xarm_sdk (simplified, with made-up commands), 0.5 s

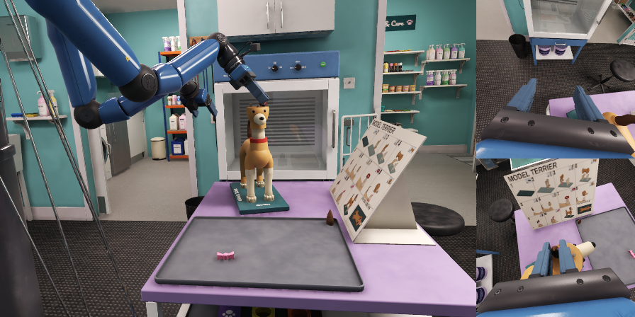R 653 17 350, 56 -32 -77, -49 -87 0, 18. L 519 317 295, 47 60 -64, 79 -62 0, 73. Base. Camera 286 -963 393, 26 94 -22, 96 -28 -4
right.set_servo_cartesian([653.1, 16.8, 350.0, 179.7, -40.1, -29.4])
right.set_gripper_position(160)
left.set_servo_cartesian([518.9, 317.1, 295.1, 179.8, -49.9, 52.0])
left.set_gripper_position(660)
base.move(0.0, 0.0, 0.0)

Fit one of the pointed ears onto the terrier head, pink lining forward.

right.set_servo_cartesian([653.9, 17.1, 346.3, 179.7, -40.0, -28.4])
right.set_gripper_position(277)
left.set_servo_cartesian([518.9, 316.9, 295.1, 179.8, -49.9, 52.0])
base.move(0.0, 0.1, 0.0)
